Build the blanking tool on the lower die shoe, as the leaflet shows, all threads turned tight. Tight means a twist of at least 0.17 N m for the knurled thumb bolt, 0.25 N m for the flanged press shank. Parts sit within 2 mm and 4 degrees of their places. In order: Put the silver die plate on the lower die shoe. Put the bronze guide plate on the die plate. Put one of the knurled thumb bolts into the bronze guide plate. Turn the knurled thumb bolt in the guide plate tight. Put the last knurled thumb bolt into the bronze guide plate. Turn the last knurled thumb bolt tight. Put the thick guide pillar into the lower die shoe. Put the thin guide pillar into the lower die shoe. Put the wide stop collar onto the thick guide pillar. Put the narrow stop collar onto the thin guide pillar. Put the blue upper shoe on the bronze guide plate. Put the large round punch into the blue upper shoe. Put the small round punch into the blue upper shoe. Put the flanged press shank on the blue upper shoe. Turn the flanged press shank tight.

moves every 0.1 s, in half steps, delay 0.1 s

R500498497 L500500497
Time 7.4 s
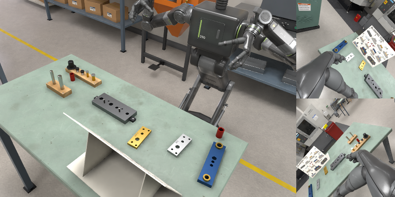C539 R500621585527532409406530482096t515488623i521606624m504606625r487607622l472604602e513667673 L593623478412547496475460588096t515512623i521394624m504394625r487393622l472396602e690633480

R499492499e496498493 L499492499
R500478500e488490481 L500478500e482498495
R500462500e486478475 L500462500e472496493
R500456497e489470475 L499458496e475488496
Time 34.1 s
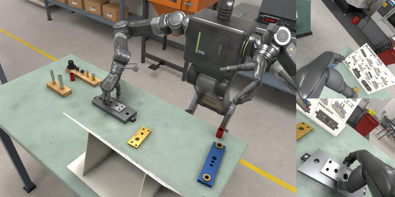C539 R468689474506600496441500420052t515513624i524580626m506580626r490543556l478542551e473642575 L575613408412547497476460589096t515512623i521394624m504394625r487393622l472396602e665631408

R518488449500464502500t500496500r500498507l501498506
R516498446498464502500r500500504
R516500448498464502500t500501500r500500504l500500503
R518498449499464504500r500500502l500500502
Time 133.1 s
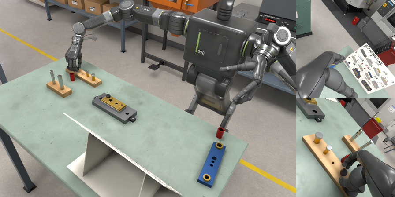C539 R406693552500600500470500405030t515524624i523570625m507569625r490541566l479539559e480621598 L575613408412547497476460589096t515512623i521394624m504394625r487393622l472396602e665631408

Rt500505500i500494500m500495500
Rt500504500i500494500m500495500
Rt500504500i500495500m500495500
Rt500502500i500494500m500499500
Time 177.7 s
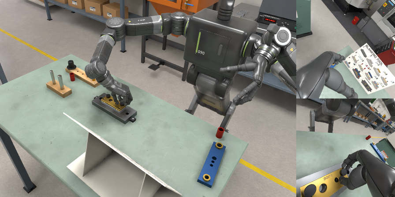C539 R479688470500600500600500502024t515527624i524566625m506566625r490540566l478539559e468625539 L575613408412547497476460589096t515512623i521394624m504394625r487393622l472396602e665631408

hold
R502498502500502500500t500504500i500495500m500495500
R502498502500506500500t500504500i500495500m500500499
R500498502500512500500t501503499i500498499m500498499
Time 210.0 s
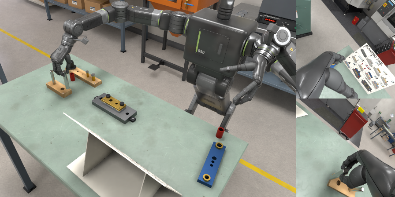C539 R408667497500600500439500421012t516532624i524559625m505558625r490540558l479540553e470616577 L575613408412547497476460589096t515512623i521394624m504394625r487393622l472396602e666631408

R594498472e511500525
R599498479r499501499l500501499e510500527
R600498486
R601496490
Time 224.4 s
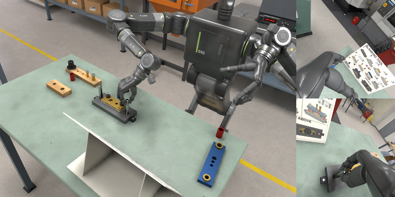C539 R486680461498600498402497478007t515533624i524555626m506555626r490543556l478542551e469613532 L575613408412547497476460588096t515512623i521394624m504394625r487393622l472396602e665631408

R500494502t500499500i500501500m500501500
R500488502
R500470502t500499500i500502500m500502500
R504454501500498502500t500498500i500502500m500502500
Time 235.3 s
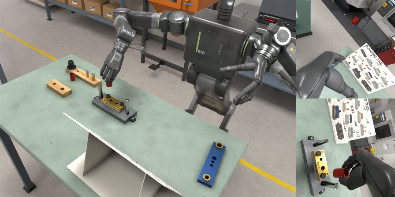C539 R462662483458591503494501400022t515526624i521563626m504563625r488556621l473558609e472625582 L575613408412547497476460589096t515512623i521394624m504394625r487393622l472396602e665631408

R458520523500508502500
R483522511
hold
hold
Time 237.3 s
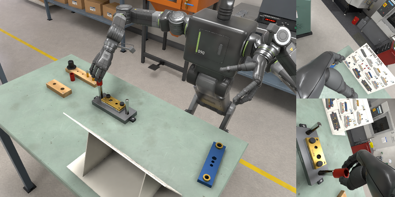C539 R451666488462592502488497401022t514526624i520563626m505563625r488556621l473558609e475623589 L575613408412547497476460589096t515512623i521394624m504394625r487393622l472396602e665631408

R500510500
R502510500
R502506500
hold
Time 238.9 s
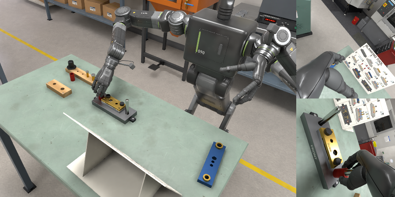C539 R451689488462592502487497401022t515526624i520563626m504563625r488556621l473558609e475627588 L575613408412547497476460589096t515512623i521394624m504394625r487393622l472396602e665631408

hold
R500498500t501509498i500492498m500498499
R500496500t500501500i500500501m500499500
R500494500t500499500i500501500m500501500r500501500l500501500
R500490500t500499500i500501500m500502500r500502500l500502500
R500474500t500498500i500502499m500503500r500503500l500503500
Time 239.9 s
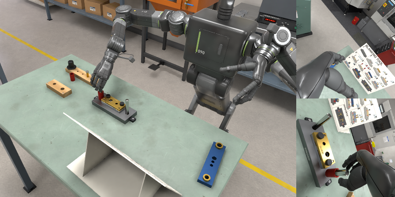C539 R451677489462592502487497401036t515520625i521571626m504570626r488563621l473565610e475625589 L575613408412547497476460589096t515512623i521394624m504394625r487393622l472396602e665631408

R486398509498498500500r500510500l499510500
R469406518498496502500t500501500i500500499
R453418526497492505500i500499500
R434438538494490507500
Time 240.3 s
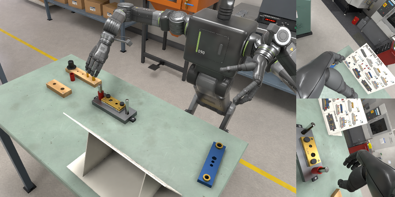C539 R448658491461592501489496401044t515517625i521576626m504575626r488575621l472577610e476621591 L575613408412547497476460589096t515512623i521394624m504394625r487393622l472396602e665631408

R422460548492488508500
R416482553492486508500
R413494556494486509500
R416498561496486507500
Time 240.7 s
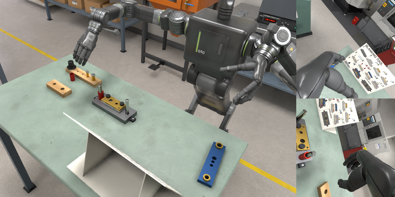C539 R430649501456590491500490400043t515518625i521575626m504575626r488576621l472578610e480618598 L575613408412547497476460589096t515512623i521394624m504394625r487393622l472396602e665631408

R421500566501486506500
R428500574503486507500
R439500580505486505500
R448508585510486502500
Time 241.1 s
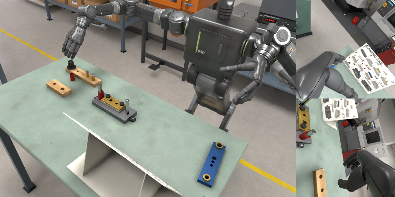C539 R413649516454588487510490401043t515518625i521575626m504575626r488576621l472578610e483617601 L575613408412547497476460589096t515512623i521394624m504394625r487393622l472396602e665631408

R457522583513486499500
R468550569511488498500
R478576550509492498500
R486592534506496499500
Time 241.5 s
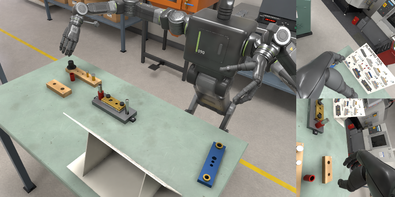C539 R405657533455589488519497402043t515518625i521575626m504575626r488576621l472578610e483617602 L575613408412547497476460589096t515512623i521394624m504394625r487393622l472396602e665631408

R491598521506498501500
R495600511504498501500
R499598506
R500576502
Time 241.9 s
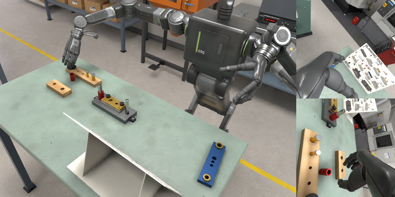C539 R403678537456589490521500402043t515518625i521575626m504575626r488576621l472578610e482618601 L575613408412547497476460589096t515512623i521394624m504394625r487393622l472396602e665631408

R502552500
R502524500
hold
hold
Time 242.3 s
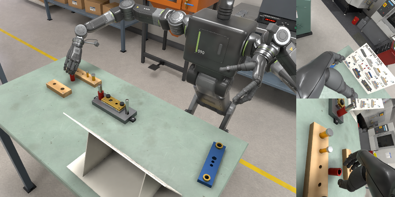C539 R402688538456589490521500402043t515518625i521575626m504575626r488576621l472578610e481621598 L575613408412547497476460589096t515512623i521394624m504394625r487393622l472396602e665631408

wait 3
R503496497
R503496497
hold
hold
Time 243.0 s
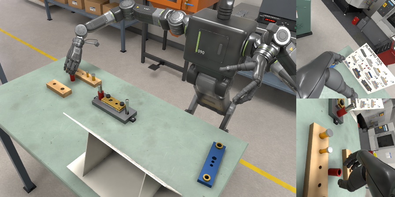C539 R403688537456589490521500402043t515518625i521575626m504575626r488576621l472578610e481620599 L575613408412547497476460589096t515512623i521394624m504394625r487393622l472396602e665631408

R500516498
R500536498500498500500
R500538498
R500526498
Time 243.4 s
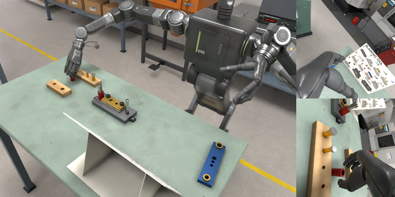C539 R403692537456589490522500402043t515518625i521575626m504575626r488576621l472578610e480622597 L575613408412547497476460589096t515512623i521394624m504394625r487393622l472396602e665631408

R502512498
hold
hold
hold
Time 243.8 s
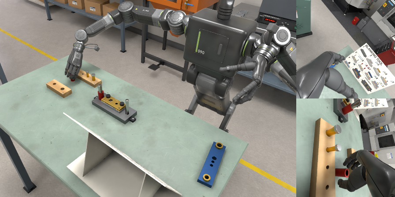C539 R403695537456589490522500402043t515518625i521575626m504575626r488576621l472578610e479623596 L575613408412547497476460589096t515512623i521394624m504394625r487393622l472396602e665631408

Rt500504500i500496500m500496500r500497500l500499500
Rt500506500i500494500m500494500r500495500l500497500
Rt500506500i500494500m500494500
Rt500505500i500493500m500494500r500495500l500497500
Rt500505500i500493500m500494500r500495500l500496500
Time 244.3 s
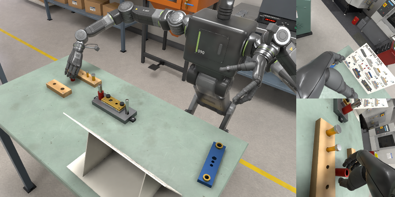C539 R402696537456589490522500402034t515522625i521571626m504571626r488572621l472576610e479623596 L575613408412547497476460589096t515512623i521394624m504394625r487393622l472396602e665631408

Rt500505500i500493500m500494500r500495500
Rt500505500i500493500m500494500r500495500l500496500
Rt500505500i500493500m500494500r500495500l500495500
R500498498t500503499i500497499m500498499r500494500l500493500
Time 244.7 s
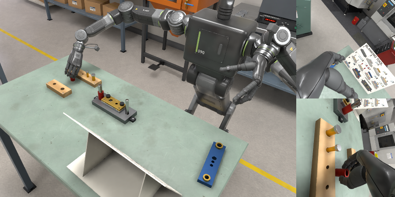C539 R403695537456589490522500402021t515528625i521562626m504563626r488566621l472571610e479623596 L575613408412547497476460589096t515512623i521394624m504394625r487393622l472396602e665631408

Rt501511497i500495498m500498498r500492500l500489500
Rt502518494i500493496m500497497
Rt502519494i500491497m500496498l501494499
R502492498i499490497m500494498r500498500l501497499
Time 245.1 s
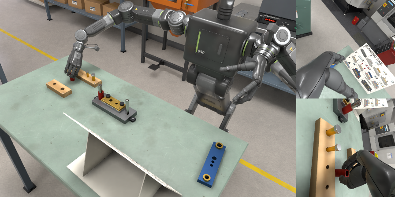C539 R402696537456589490522500402018t515529624i521561626m504563625r488557622l472560610e479623596 L575613408412547497476460589096t515512623i521394624m504394625r487393622l472396602e665631408

R503470497t501516495i499489497m500493498
R503444497
R508416492
R514400483
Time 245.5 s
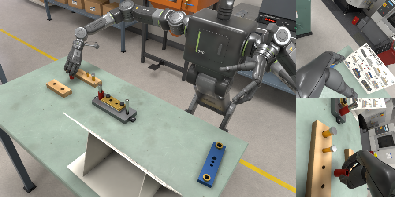C539 R402690537456589490522500402017t515530624i521561626m503563626r488556622l473557609e480621598 L575613408412547497476460589096t515512623i521394624m504394625r487393622l472396602e665631408

R524396468
R533406454
R545426436
R554444424
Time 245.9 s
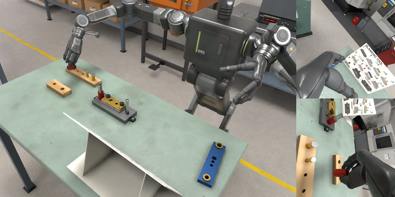C539 R407670531456589490522500402017t515530624i521561626m503563626r488555622l473557609e483617602 L575613408412547497476460589096t515512623i521394624m504394625r487393622l472396602e665631408

R560466415
R563482410500500500500
R568494409
R571496412
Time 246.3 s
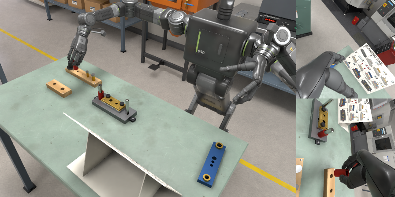C539 R419662514456589490522500402017t515530624i521561626m503563626r488555622l473557609e482618600 L575613408412547497476460589096t515512623i521394624m504394625r487393622l472396602e665631408

R574498416
R578498419
R583498422
R588496428
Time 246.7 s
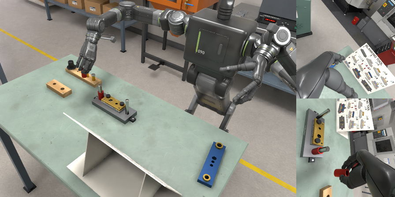C539 R434662496456589490522500402017t515530624i521561626m503563626r488555622l473557609e478621595 L575613408412547497476460589096t515512623i521394624m504394625r487393622l472396602e665631408

R588498436e481510465
R592498439
R595498442
R597498442t500516495m501493497
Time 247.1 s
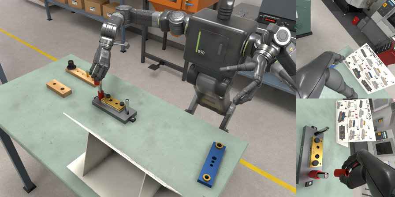C539 R453662482455589490522500402017t515530624i521561626m503563626r488555622l473557609e474624586 L575613408412547497476460589096t515512623i521394624m504394625r487393622l472396602e665631408

R595498443
R595498443
R595500443
R590502446
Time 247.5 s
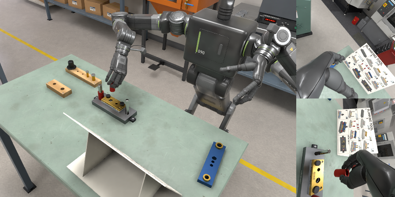C539 R473662470456589490522500402017t515530624i521561626m504563626r488555622l473557609e469629572 L575613408412547497476460589096t515512623i521394624m504394625r487393622l472396602e665631408

R564514463
R535524481
R513520495
R504506501500500500500
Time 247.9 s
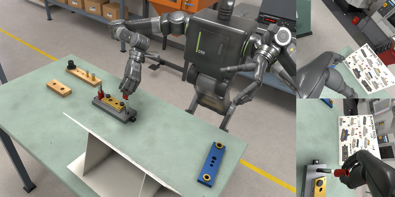C539 R487665461456589490522500402017t515530624i521561626m504563626r488555622l473557609e468634559 L575613408412547497476460588096t515512623i521394624m504394625r487393622l472396602e665631408

hold
hold
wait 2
R500500502
R499500504
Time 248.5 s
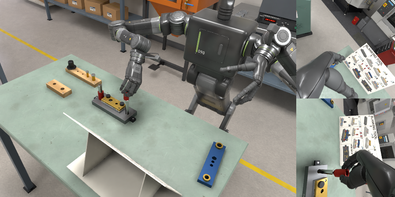C539 R487666461456589490522500402017t515530624i521561626m504563626r488555622l473557609e468635558 L575613408412547497476460589096t515512623i521394624m504394625r487393622l472396602e665631408

hold
R500498502
hold
hold
R502498502498500498500
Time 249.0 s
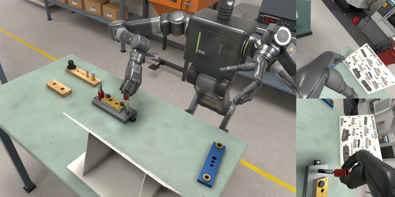C539 R487666461456589490522500402017t515530624i521561626m504563626r488555622l473557609e468635559 L575613408412547497476460589096t515512623i521394624m504394625r487393622l472396602e665631408

R502500502497500495500
R502502502495500493500
R502502502495500495500
R502502502497500495500
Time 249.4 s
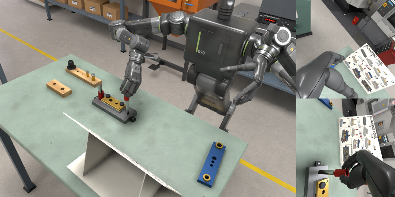C539 R487666462458590489522498402017t515530624i521561626m504563626r488555622l473557609e468635560 L575613408412547497476460589096t515512623i521394624m504394625r487393622l472396602e665631408

R502506502
R500510502
R500510500
R500508500e500496502
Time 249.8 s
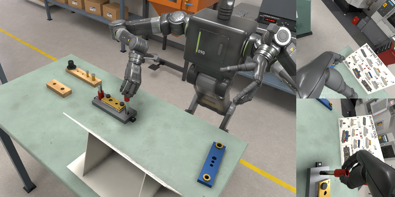C539 R487668462460591488522496402017t515530624i521561626m504563626r488555622l473557609e469635562 L575613408412547497476460589096t515512623i521394624m504394625r487393622l472396602e665631408

hold
hold
Rt502515495i499489496
hold
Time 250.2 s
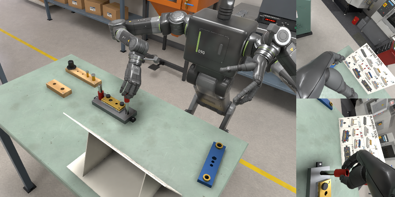C539 R487669462460591488522496402017t515530624i521561626m504563626r488555622l473557609e469635562 L575613408412547497476460589096t515512623i521394624m504394625r487393622l472396602e665631408

R502504502
R502518502
R500534500
R500550500
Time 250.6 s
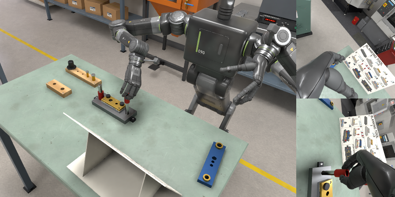C539 R487672462460591488522496402017t515530624i520560626m504562625r488555622l473557609e469636562 L575613408412547497476460589096t515512623i521394624m504394625r487393622l472396602e665631408

R500558502
R500562502
R502556500
R502542500
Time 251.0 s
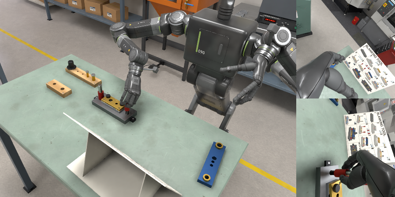C539 R487685462460591488522496402017t515530624i520560626m504562625r488555622l473557609e470640563 L575613408412547497476460589096t515512623i521394624m504394625r487393622l472396602e665631408

R500526502
hold
hold
hold
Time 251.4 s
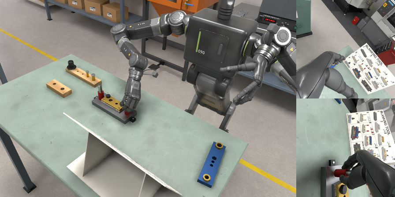C539 R487689462460591488522496402017t515530624i520560626m504562625r488555622l473557609e471643564 L575613408412547497476460589096t515512623i521394624m504394625r487393622l472396602e665631408

Rt500510498i500494498m500496499
R500496500t500502500i500499500m500499500
R500494500t500499500i500501500m500501500r500501500l500501500
R500490500t500499500i500501500m500501500r500502500l500502500
R500472502t500498499i500502499m500502499r500503500l500503500
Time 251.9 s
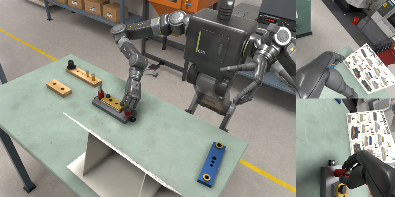C539 R487689462460591488522496402019t515528624i521562626m504563626r488556622l473557609e471643564 L575613408412547497476460589096t515512623i521394624m504394625r487393622l472396602e665631408

R502452502t500498500i500502500m500503500r500503500l500503500
R502424500t500493500i500510500m500507500r500509500l499511500
R506408493t500493500i500511500m500508500r500514500l500514501
R529428470505494497500t500495500i500508500l500513500e488474446
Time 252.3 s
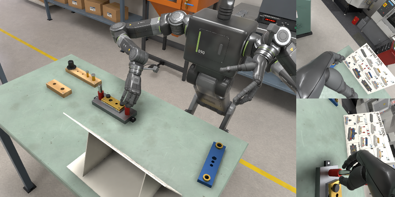C539 R487680462460591488522496402026t515525624i521565626m504567626r488560622l472563609e470640563 L575613408412547497476460589096t515512623i521394624m504394625r487393622l472396602e665631408

R554466444509486496500r500508500
R567494429512482494500
R571508422510480492500r500502500
R573514422510480492500
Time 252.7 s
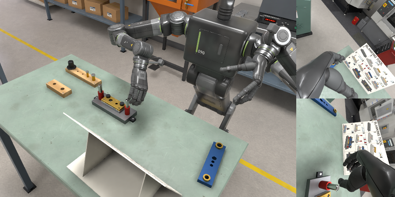C539 R497670452464593489530500404038t515520624i521573626m504573625r488573622l472575609e469637547 L575613408412547497476460589096t515512623i521394624m504394625r487393622l472396602e665631408

R572514426508480492500
R572514426508480492500
R574516426508480492500
R576516429508480492500
